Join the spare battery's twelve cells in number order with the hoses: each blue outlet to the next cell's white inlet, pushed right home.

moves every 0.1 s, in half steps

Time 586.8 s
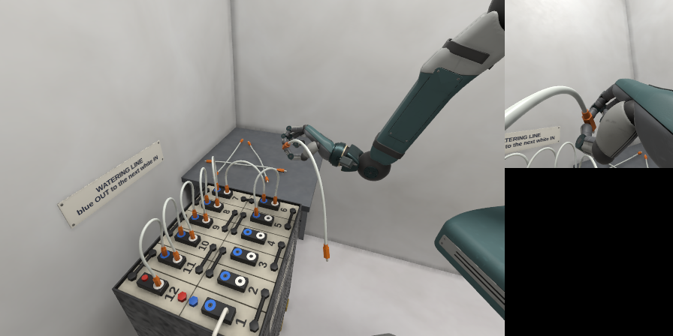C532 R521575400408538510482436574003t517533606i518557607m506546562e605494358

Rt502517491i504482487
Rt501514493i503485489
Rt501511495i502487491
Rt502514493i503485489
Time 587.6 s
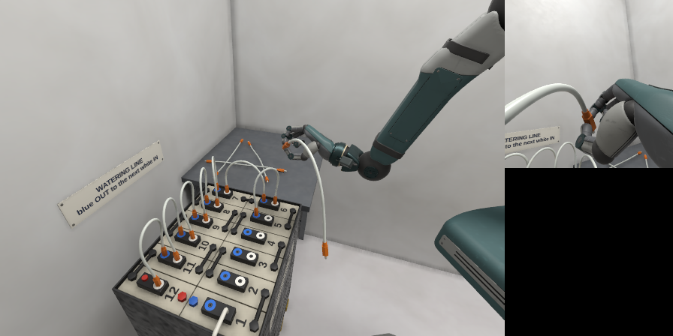C532 R521575400408538510482436575003t517534606i518557607m506546562e605494358

R500500500t503519489i505481485
R491504495500498500500t503522487i505479482
R476508489498496499500t504524485i506477480
R453516481497492501500t503524486
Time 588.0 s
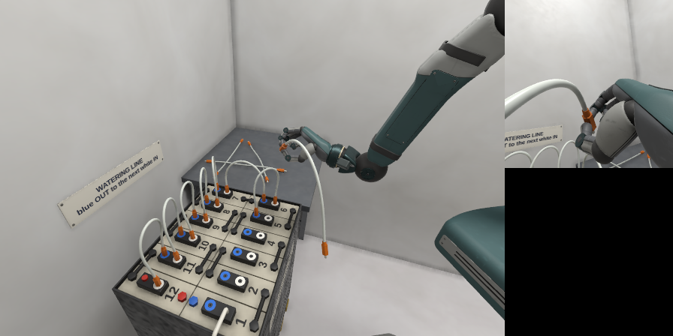C532 R518576399408538508480436575002t518534606i519557607m506546562e603495358

R435522474497488501500
R419534465496486500500t502521488i505479482
R412542461494486499500t502518490i505480485
R418562462495488497500t502521488i505479482
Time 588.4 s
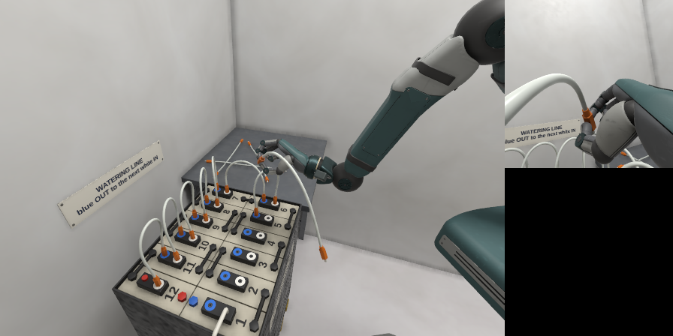C532 R501584392408538498473439574002t518534606i518557607m506546562e594502357

R433578468495490497500t503523486i506477480
R457596479493494496500t502523486
R481608492489498494500
R498612504484500491500
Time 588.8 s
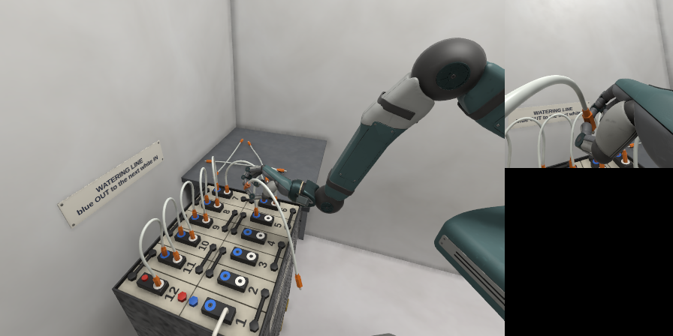C532 R493604388409541492468444577002t518535606i518557607m506546562e583517359

R504612509479502489500
R508598511477502488500
R508580511477504488500
R507554508482504490500
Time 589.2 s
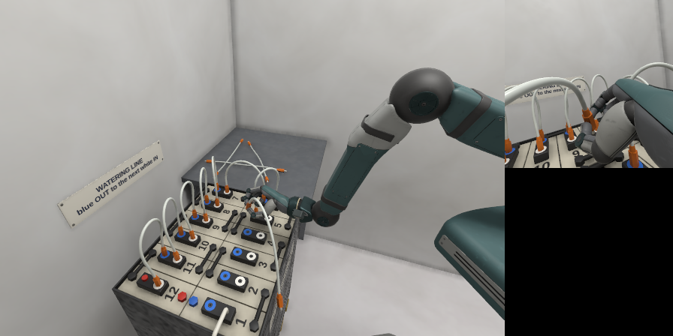C532 R494623390412546487466459585002t518535606i518557607m506546562e578529362

R505536507488502493500
R504518505493502496500
hold
hold
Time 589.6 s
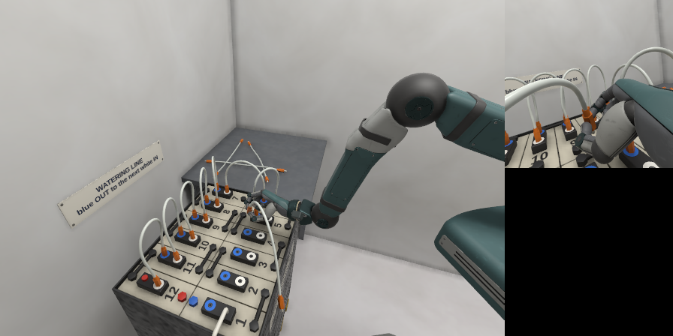C532 R495627390413548486466464587002t518535606i518557607m506546562e577531363

R500498500501500498500
Rt501520488i505479482
Rt501518490i505480484
Rt500515492i504482486
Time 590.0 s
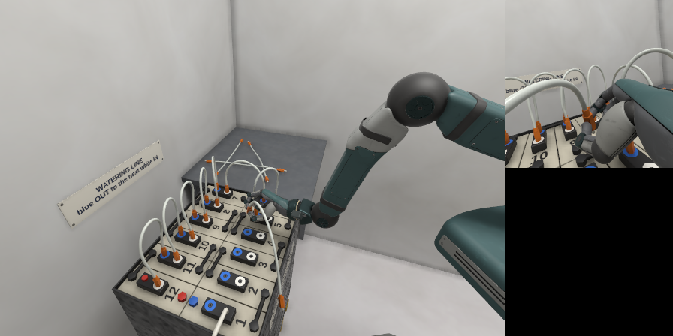C532 R495627390414548486466463587002t518535606i519557607m506546562e577531363

R500514496494500499500t501514493i504483487
R498532492485500499500t501517491i504481485
R496546486479502497500t501514493i504483487
R494548485477502497500t500512495i503485489
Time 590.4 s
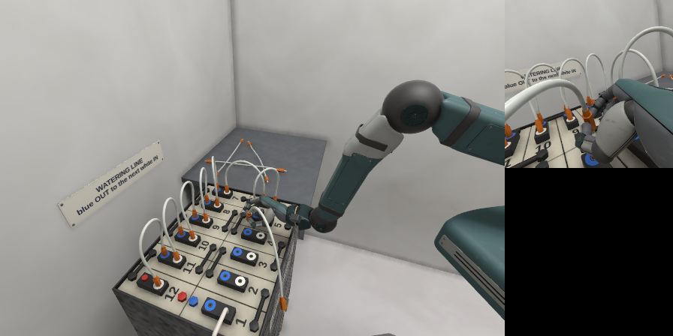C532 R494634388414548482466473590002t518534606i519557607m506546562e576534362

R498542487480502496500
R498528492486502497500t500511495
R500516496t500509496i502488491
R501506498498500499500t501512494i502486489
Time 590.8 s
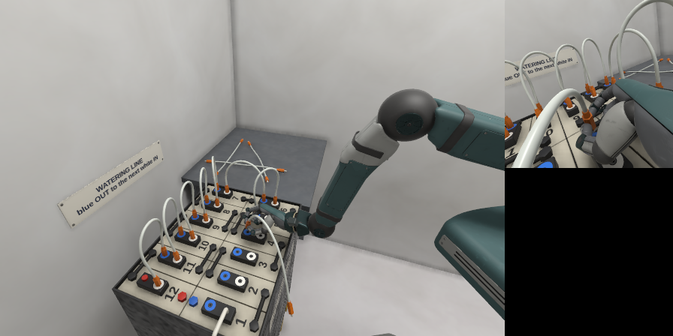C532 R494639387415547478466482592003t517534606i519558607m506546562e575538362

Rt502515493i503483487
R500498500t502516492
Rt501511495i502486490
R500500500495502497500t501509496i502488491
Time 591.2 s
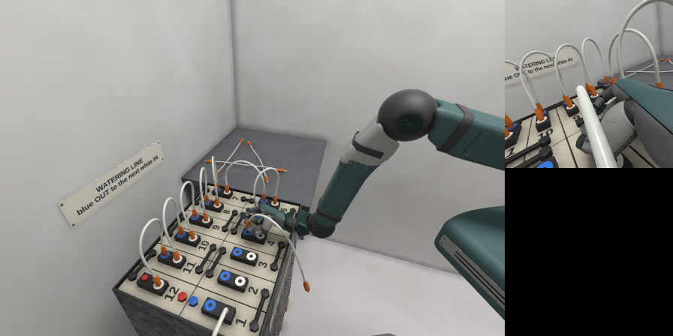C532 R494639387415547478466482592003t517534606i519557607m506546562e575538362

R502502501488502493500
R502504501486504492500
R502502501489502494500
R500504500493502496500
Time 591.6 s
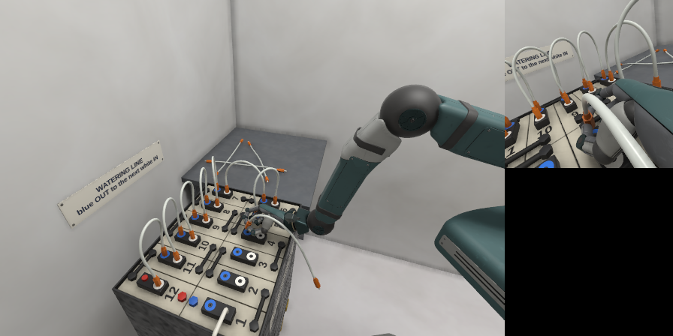C532 R494640387416549476468491594003t516534606i522557607m506546562e575536362

R500506500
R500508500
R500508500
R500508500t503510496
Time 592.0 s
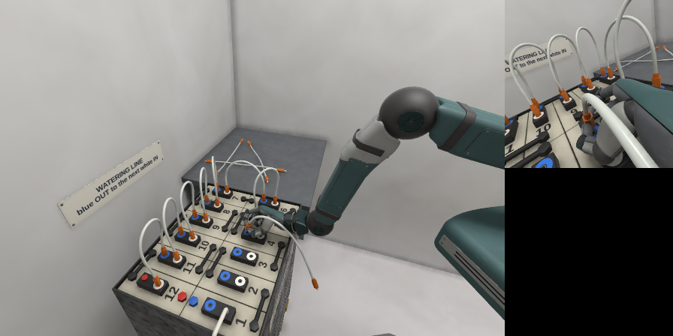C532 R494642387416549475468492594003t516534606i522557607m506546562e575537362

R499506502
R499504502
Ri500487491
Ri499488492
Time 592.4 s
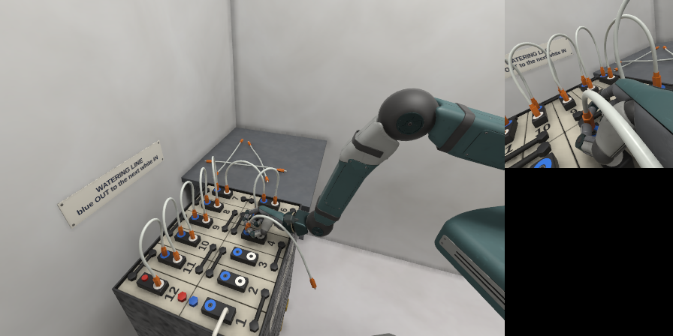C532 R494642387416549476468492594003t518533606i519557607m506546562e575538362

R503504499t503513494i501486490
Rt502517492i503483488
R500504500492502493500t502520489i503481485
R497504501483504489500t502522487i504479483
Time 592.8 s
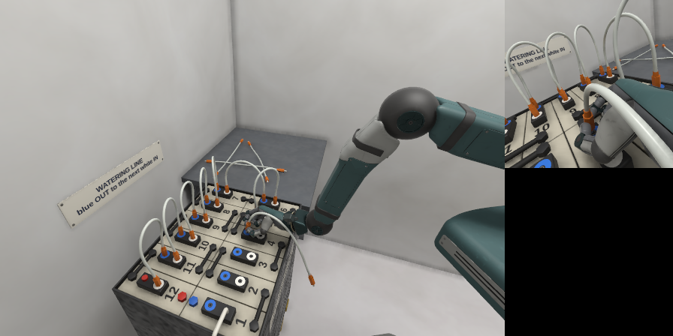C532 R494642387417550475469496595003t519534606i519557607m506546562e575537362

R498508499485504490500t503524485i505477481
R498510499
R501514498
R503520495
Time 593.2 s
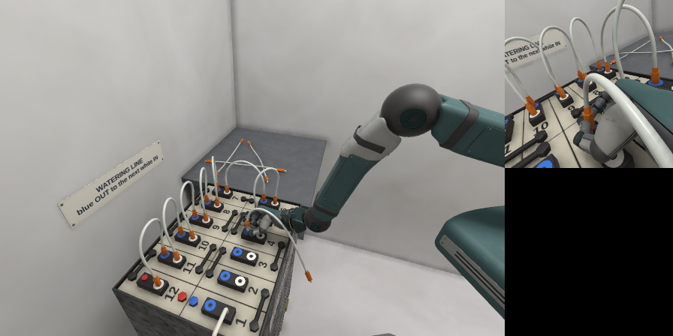C532 R493643387418551474470501595001t521535605i519558607m506546562e575536362

R503522495
R504524493t499522488
R503526495
R503530495t498521487i505477484
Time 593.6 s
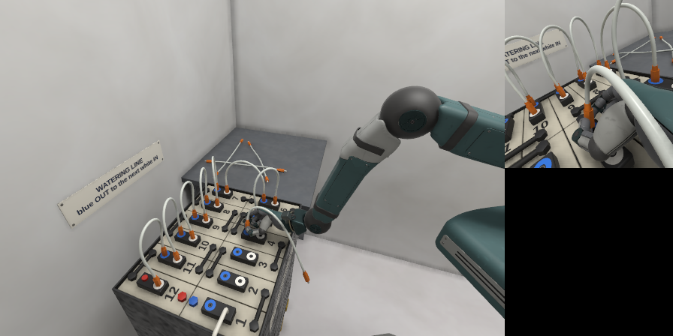C532 R494643387418551474470501595000t524537604i519558607m506546562e575537362

R503532495
R503534495
hold
hold
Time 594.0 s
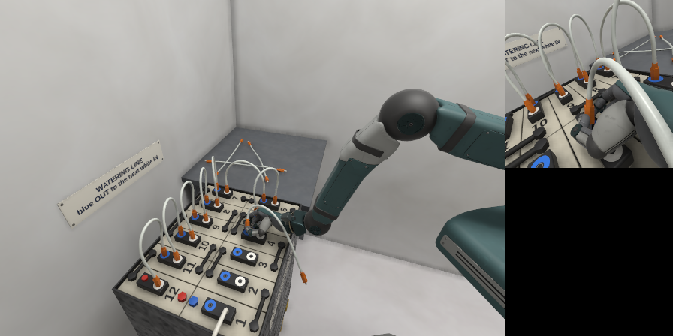C532 R494645387418551473470501595000t528540601i518558607m506546562e575538362

hold
R503516495
R503504495
R503494495499500497500
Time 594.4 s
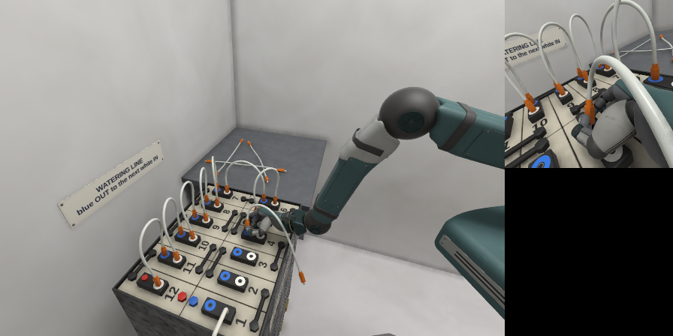C532 R494644387419552473469501595000t527540602i518559608m506546562e575537362

R502486496
R501486498i506476481
Rt495515490i505478483
Rt494511493i504481486m500500498
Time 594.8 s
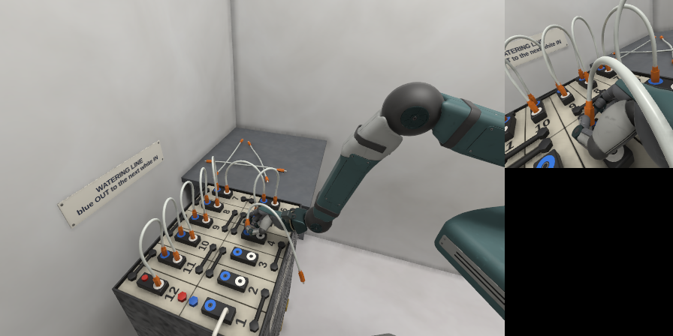C532 R494642386419552473469502595000t526539603i518559609m506546562e575535361

Rt494508496i503485490
Rt495506497i503488492m500500499
Ri502488492m500500501
hold
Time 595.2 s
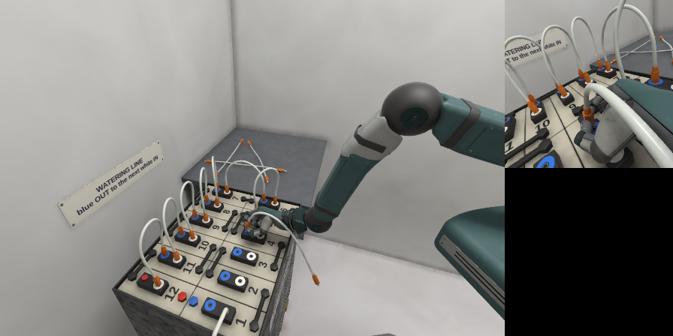C532 R494642386419552473469502595002t520536604i521559609m506546561e575535361

Rt500510495
hold
hold
Rt502510495m500499501
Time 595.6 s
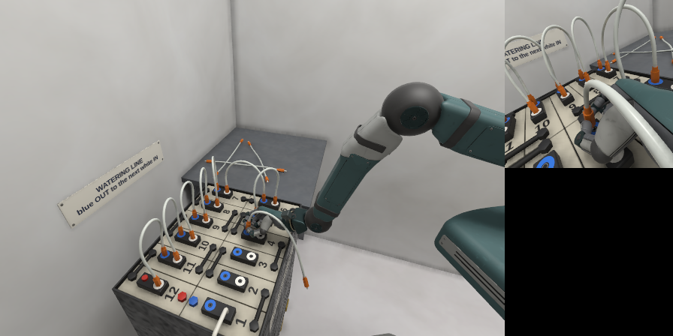C532 R494642386419552473469501595002t520536604i519559609m506546562e575535361

hold
hold
hold
Rt501510495i501489493
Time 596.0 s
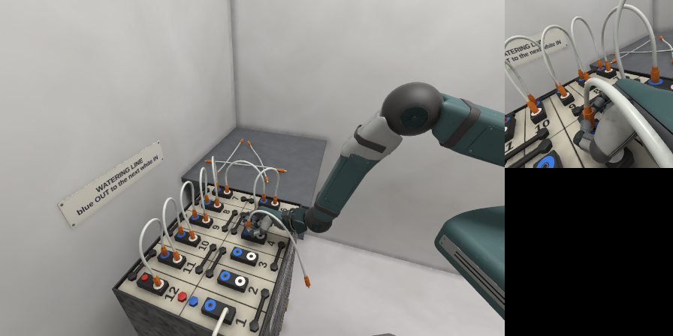C532 R494642386419552473469501595001t521536604i519558609m507545563e575535361

hold
hold
hold
Rt501510496i502490494
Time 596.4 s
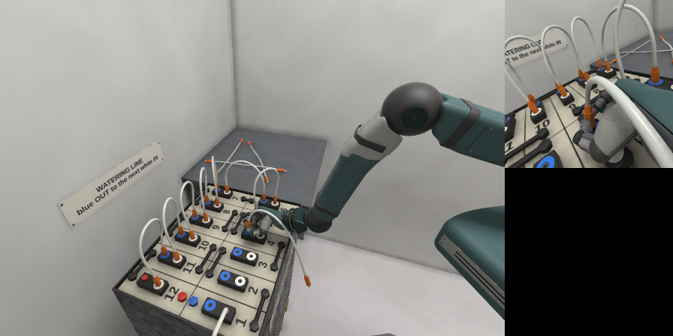C532 R494642386419552473469501595001t522536604i518558609m507545563e575535361

hold
hold
hold
hold
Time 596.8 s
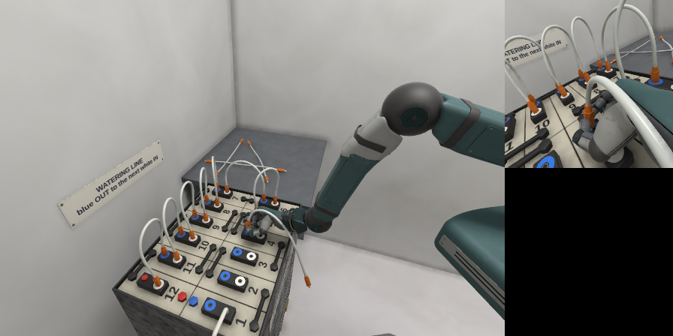C532 R494642386419552473469501595001t523536604i518559609m507545563e575535361

hold
hold
hold
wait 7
R501500503502500501500
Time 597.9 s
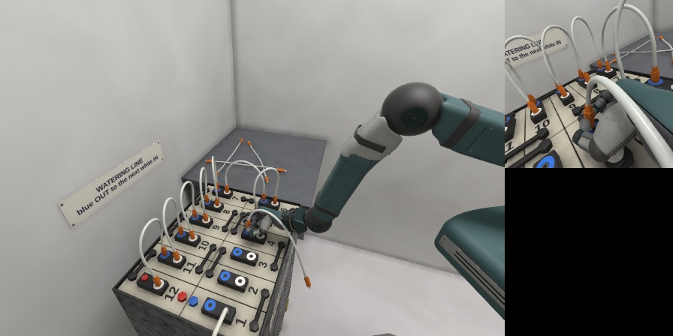C532 R494642386419552473469501595001t523536604i518558609m507545563e575535361

R501498503505498503500
R501498503510496503500
R502498501513496505500
R502498501517494507500
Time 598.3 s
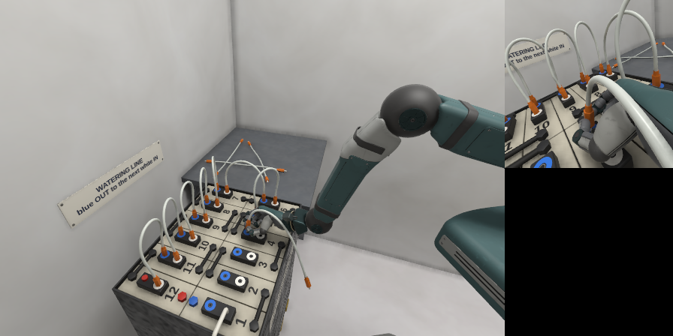C532 R494642387418552475468495594001t523536604i518558609m507545563e575536362

R499498502521494507500
R499498502521494507500
R501498503521496507500
R502498501521496507500
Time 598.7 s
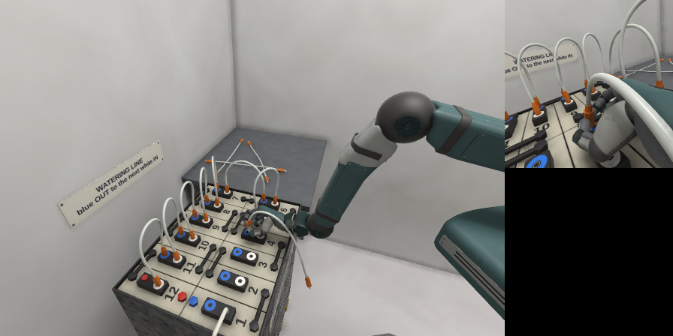C532 R494642387417551479465479591000t523536604i518558609m507545563e574540362

R502498501520496509500
R502500501519496508500
R501500503515498506500
R499498502510498503500
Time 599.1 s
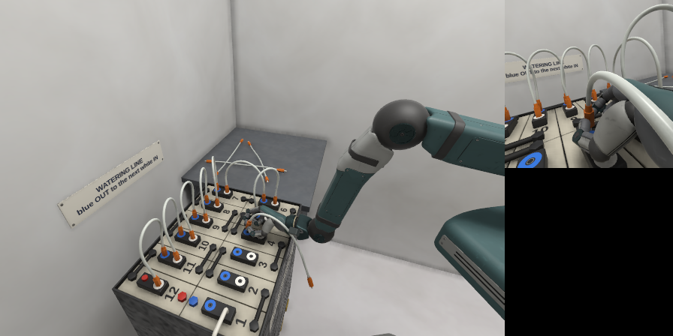C532 R494642388414549484464465587000t523536604i518558609m507545563e574544363

R500498500506498501500
hold
hold
R500500500498500499500
